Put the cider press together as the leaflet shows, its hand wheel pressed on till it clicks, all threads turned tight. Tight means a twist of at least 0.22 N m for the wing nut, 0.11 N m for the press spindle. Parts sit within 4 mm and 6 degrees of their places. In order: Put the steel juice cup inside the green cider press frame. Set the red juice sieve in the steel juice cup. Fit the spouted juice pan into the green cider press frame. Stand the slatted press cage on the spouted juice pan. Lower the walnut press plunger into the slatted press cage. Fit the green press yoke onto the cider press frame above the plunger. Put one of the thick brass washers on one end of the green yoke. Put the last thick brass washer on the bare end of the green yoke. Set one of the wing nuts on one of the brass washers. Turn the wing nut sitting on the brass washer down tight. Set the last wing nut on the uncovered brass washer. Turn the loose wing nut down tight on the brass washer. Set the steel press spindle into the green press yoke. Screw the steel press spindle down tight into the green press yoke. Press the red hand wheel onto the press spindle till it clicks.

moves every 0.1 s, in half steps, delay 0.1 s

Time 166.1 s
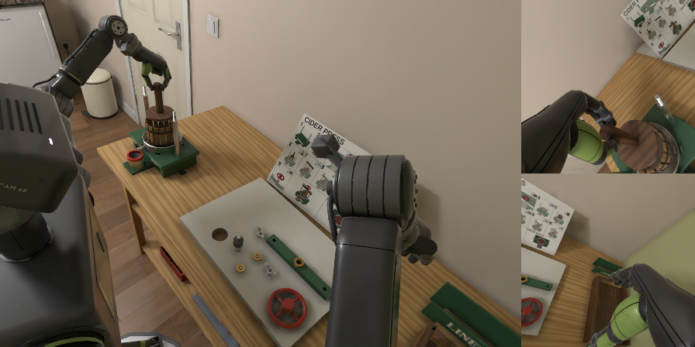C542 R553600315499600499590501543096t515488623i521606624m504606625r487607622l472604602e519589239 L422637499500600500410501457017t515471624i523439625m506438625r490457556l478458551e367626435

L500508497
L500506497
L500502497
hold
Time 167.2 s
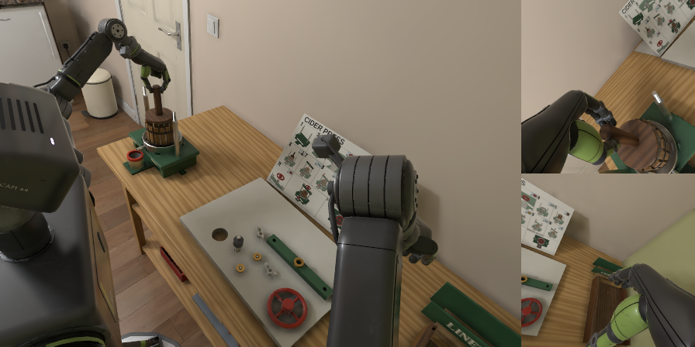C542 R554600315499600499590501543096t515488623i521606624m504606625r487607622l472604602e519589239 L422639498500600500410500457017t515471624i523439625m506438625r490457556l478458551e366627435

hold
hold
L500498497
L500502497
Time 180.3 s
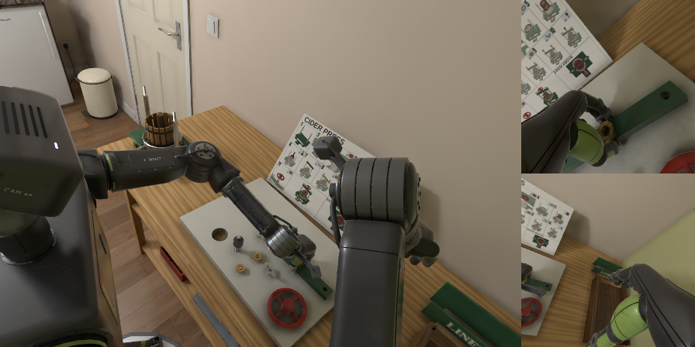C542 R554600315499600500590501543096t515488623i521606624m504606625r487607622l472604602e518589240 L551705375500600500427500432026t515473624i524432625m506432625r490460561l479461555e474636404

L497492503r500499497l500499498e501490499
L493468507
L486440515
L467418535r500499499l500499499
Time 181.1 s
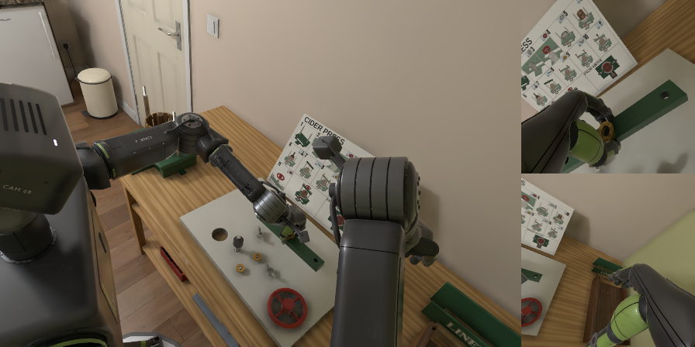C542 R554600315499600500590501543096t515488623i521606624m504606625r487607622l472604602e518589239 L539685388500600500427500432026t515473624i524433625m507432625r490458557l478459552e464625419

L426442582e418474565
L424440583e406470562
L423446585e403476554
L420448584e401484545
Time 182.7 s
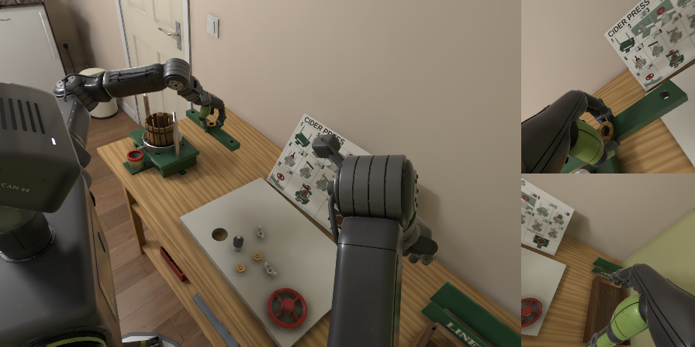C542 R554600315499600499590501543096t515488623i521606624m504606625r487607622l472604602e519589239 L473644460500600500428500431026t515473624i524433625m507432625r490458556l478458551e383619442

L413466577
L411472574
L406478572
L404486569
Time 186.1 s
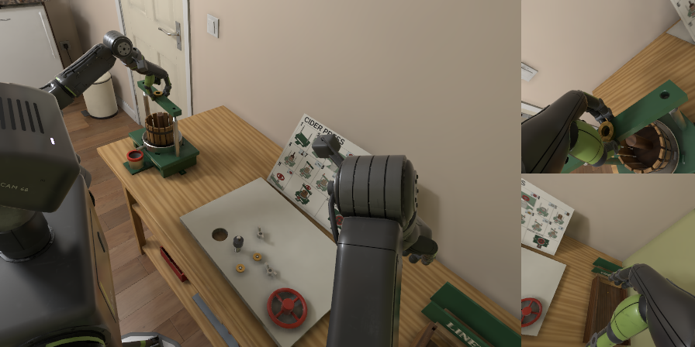C542 R554600315499600499590501543096t515488623i521606624m504606625r487607622l472604602e519589239 L423646499498600503428501430026t515473624i524433625m507432625r490458556l478458551e360630431

L497504497
L500504497
L500506497
L499506496
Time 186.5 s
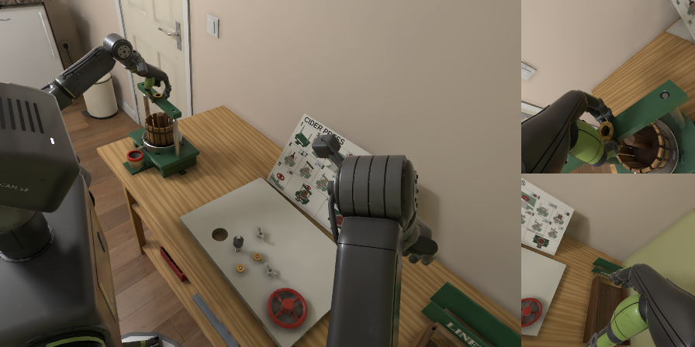C542 R554600315499600499590501543096t515488623i521606624m504606625r487607622l472604602e519589239 L423648499498600503429501430026t515473624i524433625m507432625r490458556l478458551e359631430

L499506496
L499504496
L500504497
L500506497
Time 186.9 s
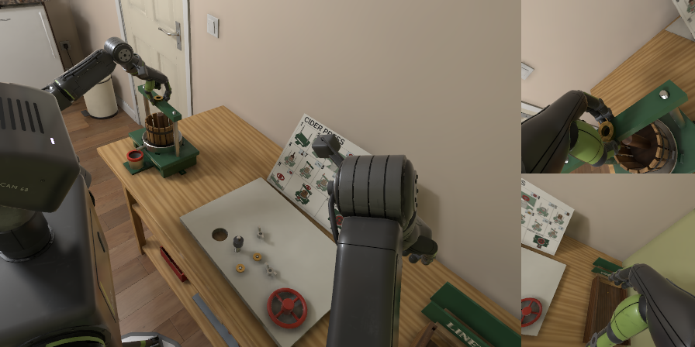C542 R554600315499600499590501543096t515488623i521606624m504606625r487607622l472604602e519589239 L423650499498600503428501430026t515473624i524433625m507432625r490458556l478458551e359631430

L499506496
L497506497
L497502497
L500500497
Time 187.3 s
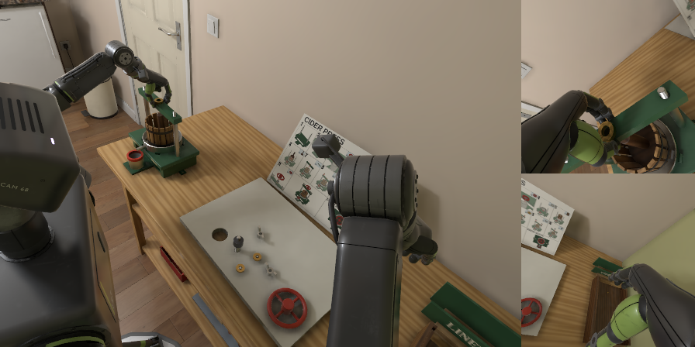C542 R554600315499600499590501543096t515488623i521606624m504606625r487607622l472604602e519589239 L423653499498600503428501430026t515473624i524433625m507432625r490458556l478458551e358631429

L500502497
hold
L499502496
hold
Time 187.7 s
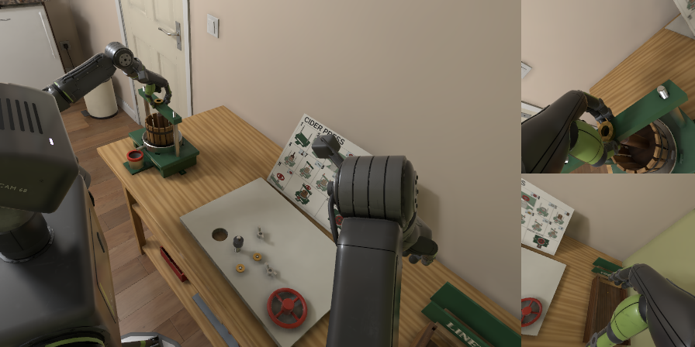C542 R554600315499600500590501543096t515488623i521606624m504606625r487607622l472604602e519589239 L423653499498600504429501430026t515473624i524433625m507432625r490458556l478458551e358631429

hold
hold
L500494497500500500500
hold
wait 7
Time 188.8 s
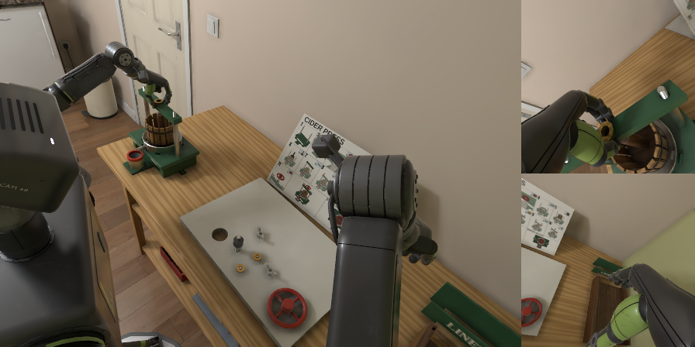C542 R554600315499600499590501543096t515488623i521606624m504606625r487607622l472604602e519589239 L423653499498600504429501430026t515473624i524433625m506432625r490458556l478458551e358631429

L500496497t502477493i499512497m499512496
Lt500496499i500502499m500502499
Lt500502500i500498500m500498500
Lt500503500i500496500m500496500
Lt500508500i500492500m500493500r500501501l500501501
Lt500511500i500490500m500491500r501503503l500500503
Lt500507500i500495500m500495500r500501506l500501504
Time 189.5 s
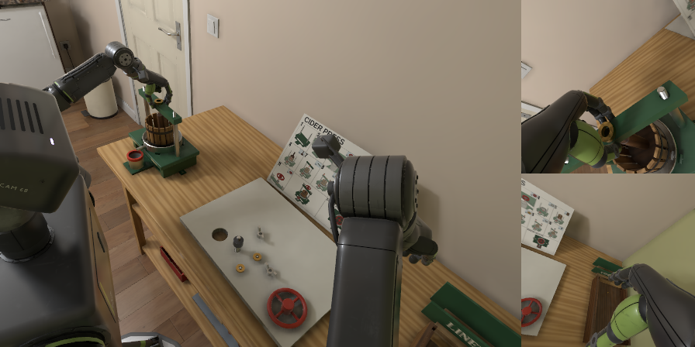C542 R554600315499600499590501543096t515488623i521606624m504606625r487607622l472604602e519589239 L423653499498600504429501430035t515478624i524428625m506428626r490458556l478458551e358631429

Lt500502500r500501505l501502506
L497494497
L497484497r500500502l500500502
L499474496r500500502l500500502
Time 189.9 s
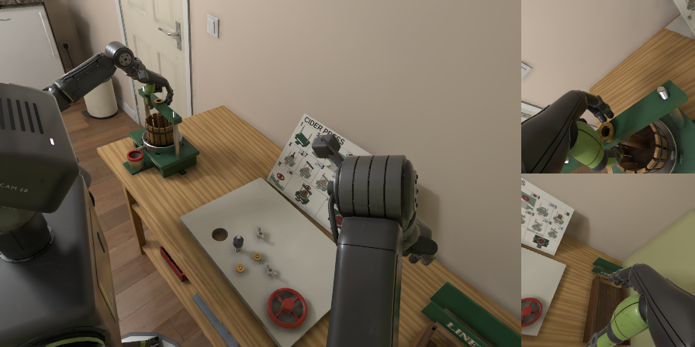C542 R554600315499600499590501543096t515488623i521606624m504606625r487607622l472604602e519589240 L423653499498600504428501430047t515485624i524422625m506422626r490460562l478460557e358631429

L500468497r500500502
L500472497r500500502
L500484497l501501501
Lr500500501
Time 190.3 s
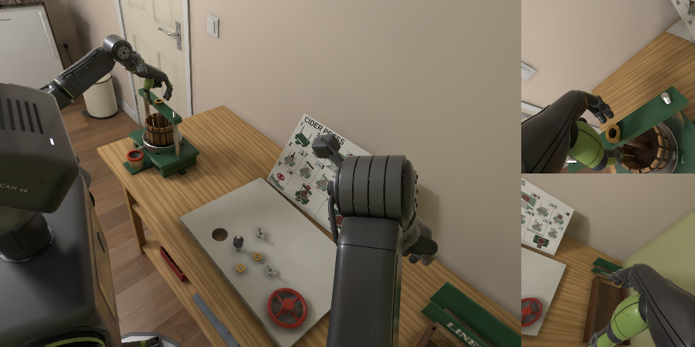C542 R554600315499600499590501543096t515488623i521606624m504606625r487607622l472604602e519589240 L423648499498600504429501430047t515484624i524423625m506422626r490460565l478460559e359630430

hold
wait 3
L500496494
hold
L500496494
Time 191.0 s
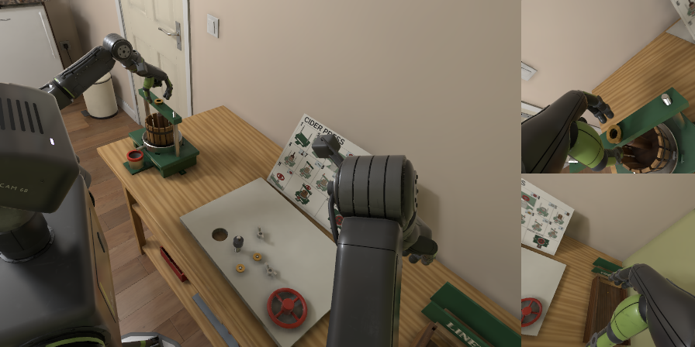C542 R554600315499600499590501543096t515488623i521606624m504606625r487607622l472604602e519589240 L423647498498600504429501430047t515484624i524423625m506422626r490460566l479461560e359630430

hold
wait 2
Lt500501501i499498501m500501499
Lt500507501i498491502m499513493
Lt500517501i495481501m499529476
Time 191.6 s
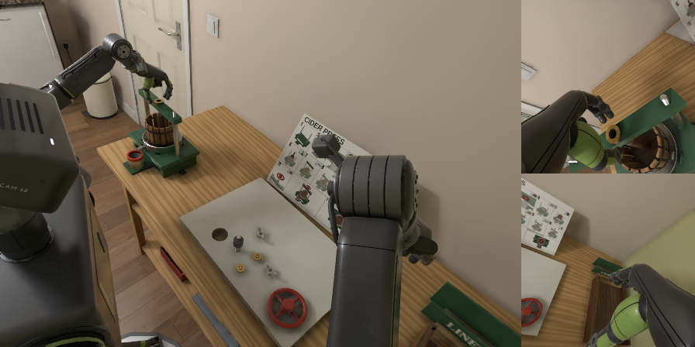C542 R554600315499600499590501543096t515488623i521606624m504606625r487607622l472604602e519589240 L423647498498600504429501430047t515485624i524422625m506423625r490460566l479461560e359630430

Lt500523499i494477498m499528462
Lt500520497i494483496m499517461
Lm500507478
Lm501502493
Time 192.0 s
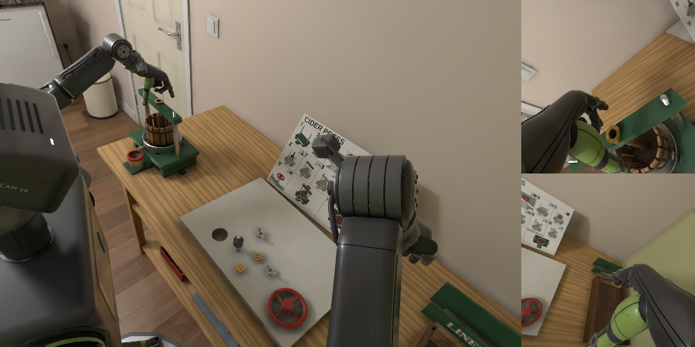C542 R554600315499600499590501543096t515488623i521606624m504606625r487607622l472604602e519589240 L423647498498600504429501430063t515505625i520400626m505453593r490460566l479461560e359630430

Li499496499m501501495
hold
hold
hold
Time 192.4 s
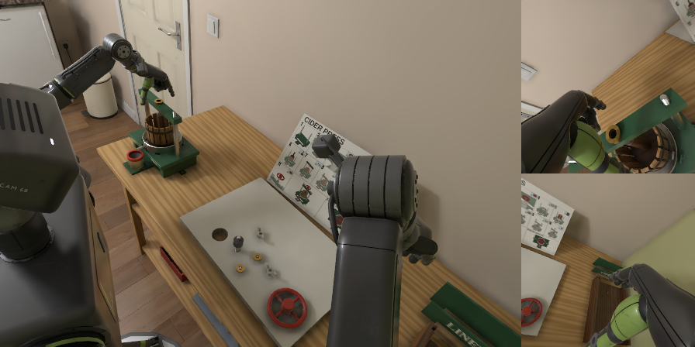C542 R554600315499600499590501543096t515488623i521606624m504606625r487607622l472604602e519589240 L423647498498600504429501430071t515512623i516395624m506457575r490460566l479461560e359630430

hold
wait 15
L521498476t500485501i499516501
L546500449499502501500t500482498i499517499
L570504425499504501500t500484495i500514495
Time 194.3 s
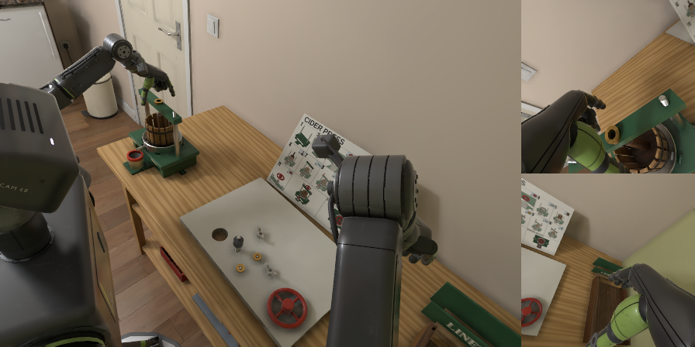C542 R554600315499600499590501543096t515488623i521606624m504606625r487607622l472604602e519589240 L425647496498600504429501430065t515508623i515399625m506457574r490460566l479461560e359630430

L582506411500506500500t500487487i501513483
L586510405500506500500t501490486i501511485e514498509
L585512406499506499500t501489489i501510490
L585516406499508499500t500494496i500504499m500500499l500500499
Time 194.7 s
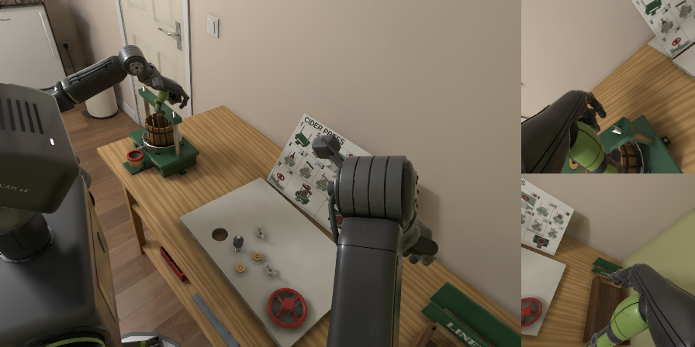C542 R554600315499600499590501543096t515488623i521606624m504606625r487607622l472604602e519589240 L441649479498600504426501433033t515487612i516422610m506457574r490460566l479461560e360629431

L584522404497510500500t500498498i500503499m500499500
L584524404497512500500t501496498i501504498
L582526406499514499500t501489496i502511495m500500497r500499498l500499498
L582528406499516499500t500498500i500503500m500501500r500499500l501500500
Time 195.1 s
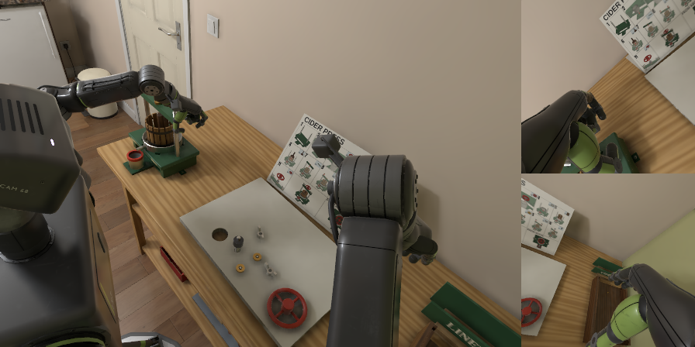C542 R554600315499600499590501543096t515488623i521606624m504606625r487607622l472604602e519589240 L460654459498600502422500438024t516481606i517427607m506456574r490460566l479461559e367626435

L581530407499516499500t500502501i499496502m500500501r500500501l500500501
L579534406499516499500
L578536407499514499500e587476522
L575536407499510499500
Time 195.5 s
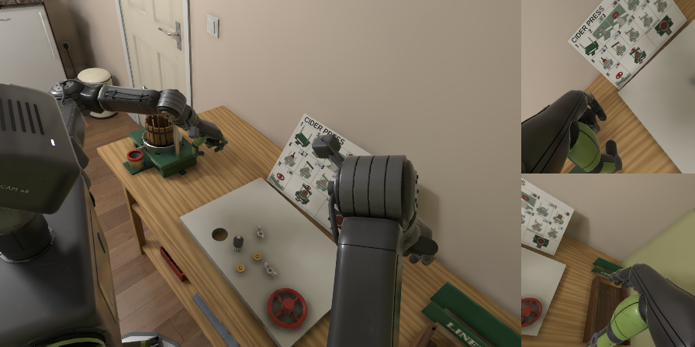C542 R554600315499600499590501543096t515488623i521606624m504606625r487607622l472604602e519589240 L478661438499600502415500448021t516478606i517428607m506456574r490460566l479461559e382622442

L576536405499508499500
L575542404499508499500
L575542407499506499500
L573542408500506500500e624498489
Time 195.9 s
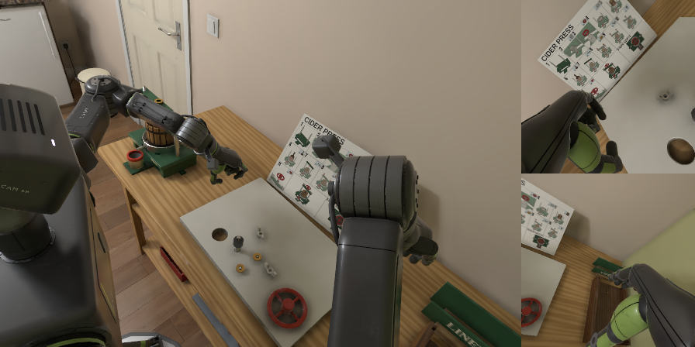C542 R554600315499600499590501543096t515488623i521606624m504606625r487607622l472604602e519589240 L494670418499600501411500454022t516479606i516427608m506456574r490460566l478461560e405618445

L572544407e627504478
L569550406499504499500e621516468
L565558410499504499500
L555572417501504499500
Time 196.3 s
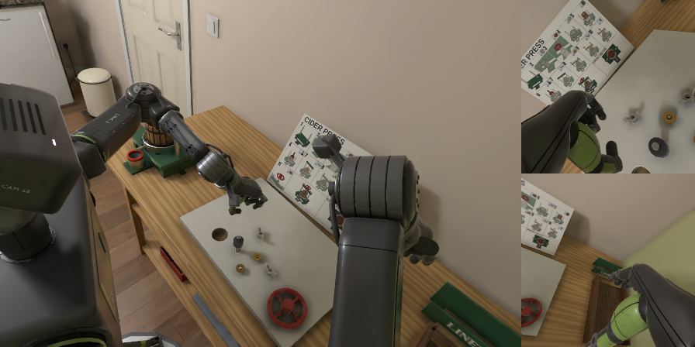C542 R554600315499600500590501543096t515488623i521606624m504606625r487607622l472604602e518589240 L510681398499600500410499457022t516479606i516427608m506456574r490460566l478461560e432619440

L543578427500504497500
L520576450
L503564473e525536480
L495536491
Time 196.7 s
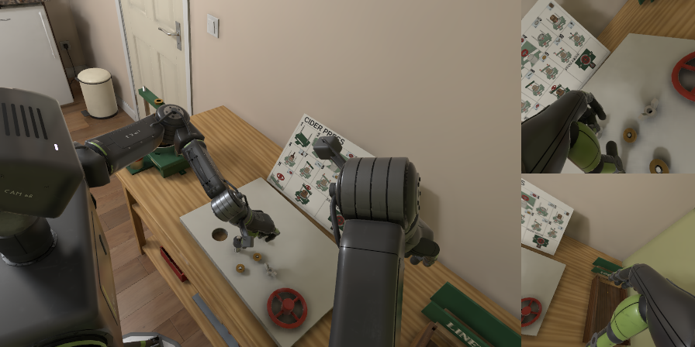C542 R554600315499600500590501543096t515488623i521606624m504606625r487607622l472604602e518590240 L520697382499600500409499460022t516479606i516427608m506456574r490460566l478461560e449629431

hold
hold
hold
hold
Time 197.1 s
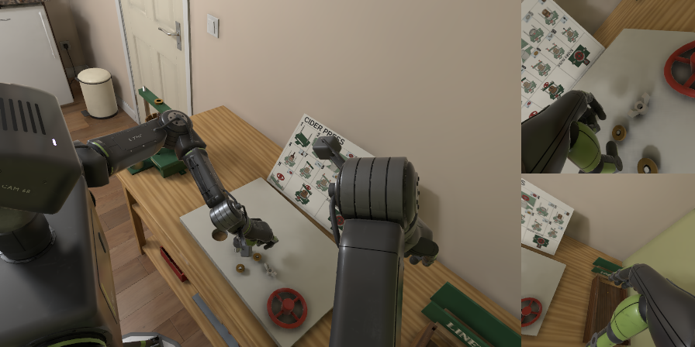C542 R554600315499600500590501543096t515488623i521606624m504606625r487607622l472604602e519589239 L519702381500600500409500460022t516479606i516427608m506456574r490460566l478461560e451632430

hold
L497498503
hold
L497498503
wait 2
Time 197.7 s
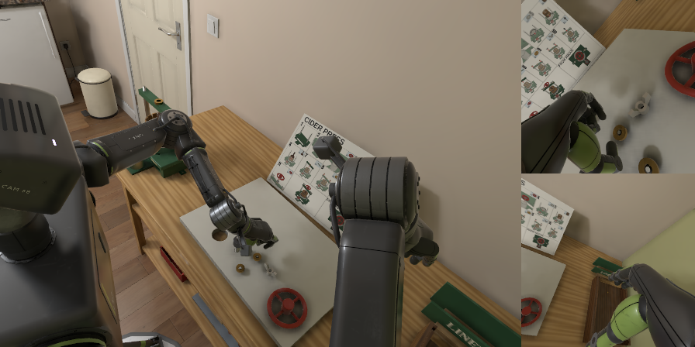C542 R554600315499600500590501543096t515488623i521606624m504606625r487607622l472604602e519589239 L519702382500600500408500460022t516479606i516427608m506456574r490460566l478461560e450632431

hold
L500516494
L501532489
L499530490
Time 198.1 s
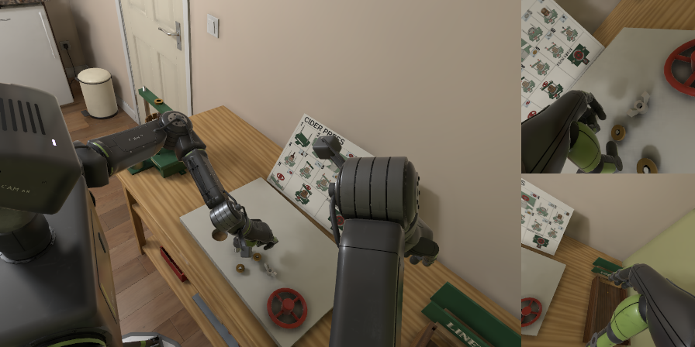C542 R554600315499600500590501543096t515488623i521606624m504606625r487607622l472604602e519589239 L519704381500600500409500460022t516479606i516427608m506456574r490460566l478461560e451632430

L499516496
L500510500
L499510501
L497506500
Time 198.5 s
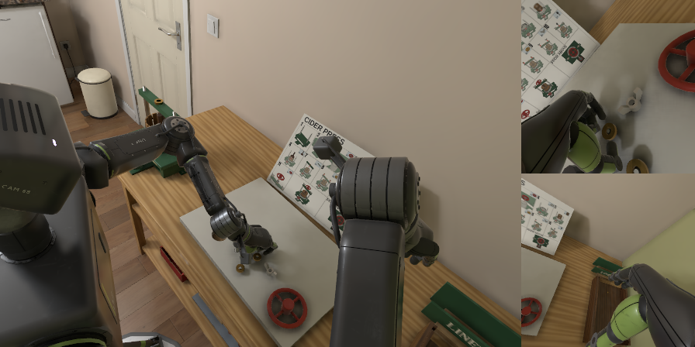C542 R554600315499600500590501543096t515488623i521606624m504606625r487607622l472604602e519589239 L520709380500600500408500460022t516479606i516427608m506456574r490460566l478461560e452636429

hold
L497498500
Lt501495500i501505500
hold
Li501505500
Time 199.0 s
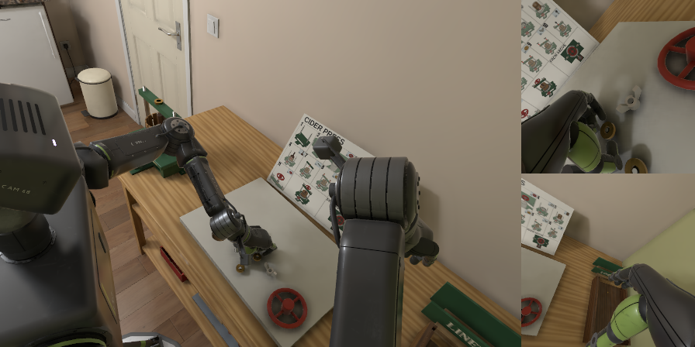C542 R554600315499600500590501543096t515488623i521606624m504606625r487607622l472604602e519589239 L520709380500600500408500460019t517476606i517430608m506456574r490460566l478461560e452636429

Li500505500
Lt500499500i500505500
Lt500498500i500505500
Lt500497500i501505500
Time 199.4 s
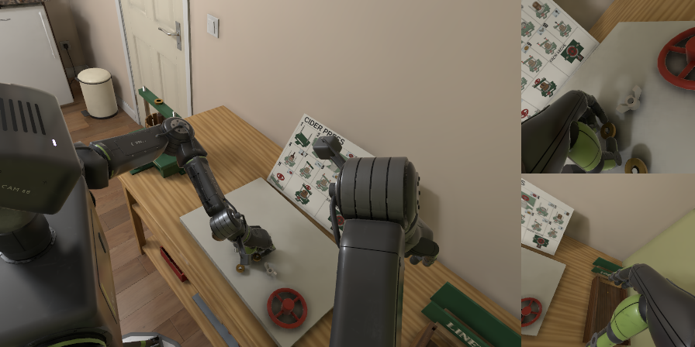C542 R554600315499600500590501543096t515488623i521606624m504606625r487607622l472604602e519589239 L520709380500600500408500460013t517473606i517435608m506456574r490460566l478461560e452636429

Lt500496500i500499500
Lt500500499i500502499
Lt500498498i500504497m500500498r500500498l501500498
Lt500496498i501508497m500500497r500500497
Lm500500497r500500497l501500497
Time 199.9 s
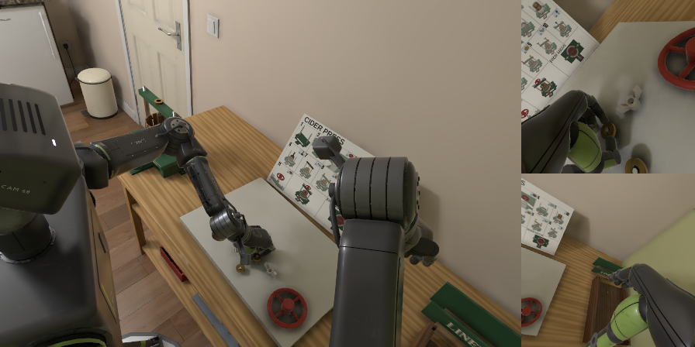C542 R554600315499600500590501543096t515488623i521606624m504606625r487607622l472604602e519589239 L520709380500600500408500460011t517472606i518436608m506456574r490460566l479461559e452636429

Lm500500497r500500497
Lm500500497r500500497l501500497
Lm500500497r500500497
Lm500500497r500500497l500500498
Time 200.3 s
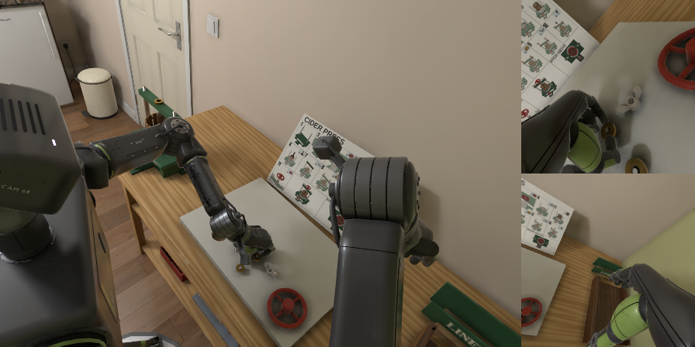C542 R554600315499600500590501543096t515488623i521606624m504606625r487607622l472604602e519589239 L520709380500600500408500460010t517471606i518436608m507456570r490460562l479461556e452636429

Lm500500497r500499497l500500498
L499494501
L499468501m500500497r500499498l500499498
L494436505500496500500e497462508
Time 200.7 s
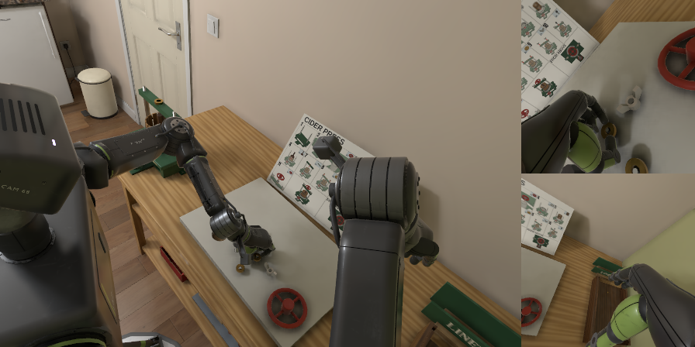C542 R554600315499600500590501543096t515488623i521606624m504606625r487607622l472604602e519589239 L520709380500600500408500460010t517471606i518436608m507456566r490460558l479461553e452636429

L480410520500490500500e482446519
L464400540500486500500t500496498m500499498r499499499l500499499e460442530
L450404561500488500500
L439418573500490500500
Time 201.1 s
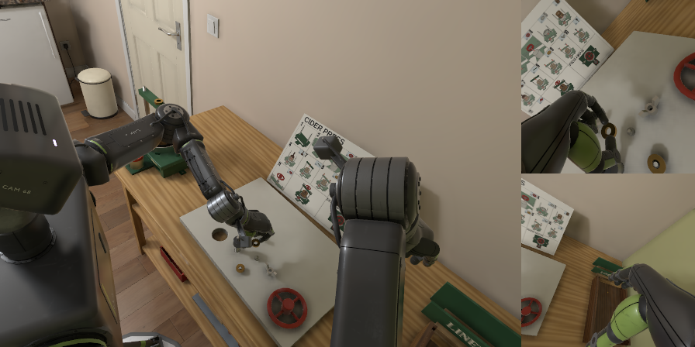C542 R554600315499600500590501543096t515488623i521606624m504606625r487607622l472604602e519589239 L516692385500600500411500454010t518471607i518436608m507456564r490459557l479459552e447626433

L433428581500492500500r500498499l500499500
L428438585501492501500e386468537
L425442588500494503500
L425444588499494501500
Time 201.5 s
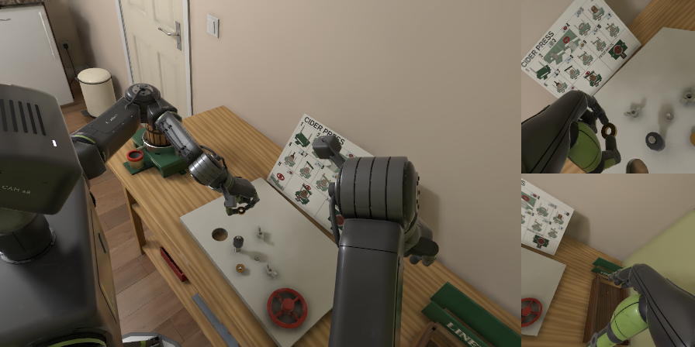C542 R554600315499600500590501543096t515488623i521606624m504606625r487607622l472604602e518589240 L503676402501600500415501448011t518471607i518436608m507455562r490457556l478458551e425618442

L425446588500494500500
L425448588500494500500
L425450588501492501500
L425450588501492501500
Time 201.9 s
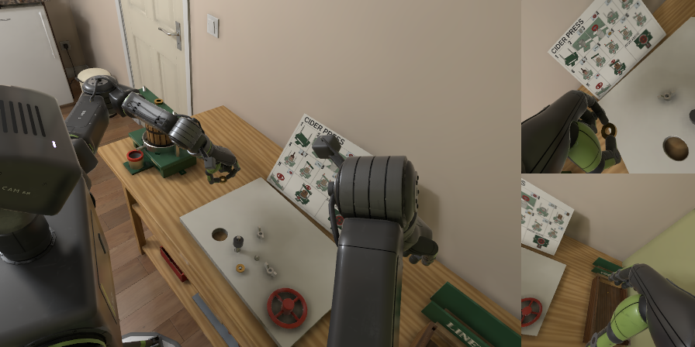C542 R554600315499600500590501543096t515488623i521606624m504606625r487607622l472604602e518589240 L489666419501600500417500445011t518471607i518436608m507455562r490457556l478458551e397619444

L424452586500492500500
L424454586500492500500
L423454587500492500500
L423456587500492503500
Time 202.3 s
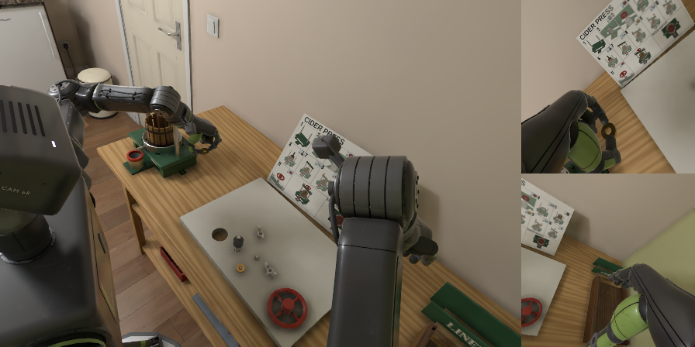C542 R554600315499600500590501543096t515488623i521606624m504606625r487607622l472604602e519589240 L471655441501600500421501439011t518471607i518436608m507455562r490457556l478458551e376623439

L423458587501492501500
L423460587500490500500
L423462587500490500500
L421466589501490501500e480514486
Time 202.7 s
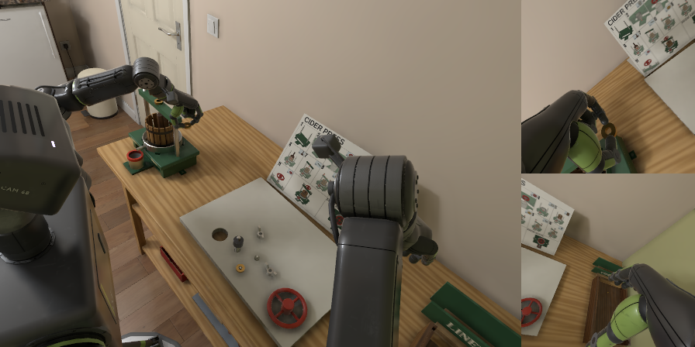C542 R554600315499600499590501543096t515488623i521606624m504606625r487607622l472604602e519589240 L454646460500600500425500434011t518471607i518436608m507455562r490457556l478458551e365627434

L420472590501490501500e485512489
L421478592500488500500e491512492
L419486593500490500500
L419492593501492501500
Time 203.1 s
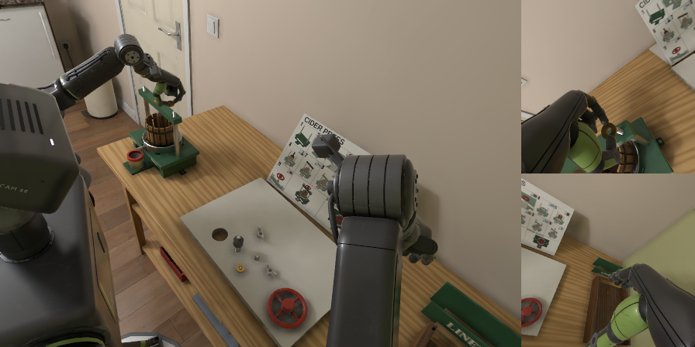C542 R554600315499600499590501543096t515488623i521606624m504606625r487607622l472604602e519589240 L439641478500600499429500429011t518471607i518437608m507455562r490457556l478458551e361629432

L421498592503492500500
L420504590503494500500
L418510589503496500500
L424512586
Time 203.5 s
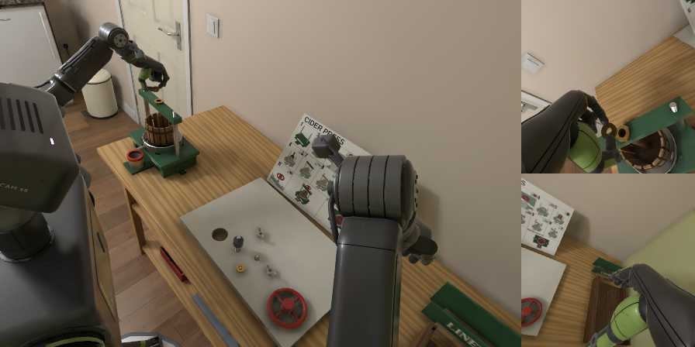C542 R554600315499600499590501543096t515488623i521606624m504606625r487607622l472604602e519589240 L419640501500600499434500425011t518471607i518437608m507455562r490457556l478458551e362628432

L436512573
L456510550
L477508526
L493506507
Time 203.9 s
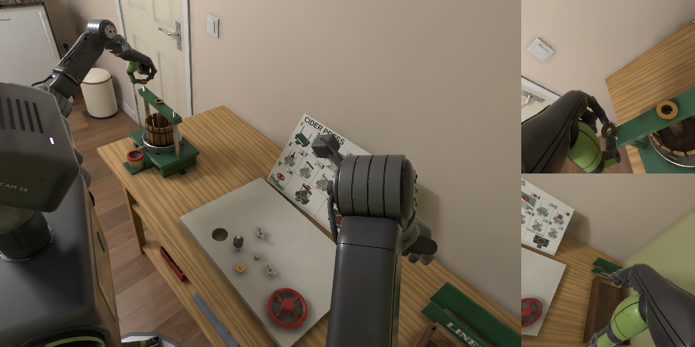C542 R554600315499600499590501543096t515488623i521606624m504606625r487607622l472604602e519589239 L406644516501600499435500424011t518471607i518437608m507455562r490457556l478458551e366625435

L500506497
L500506497
hold
L500498497500498500500
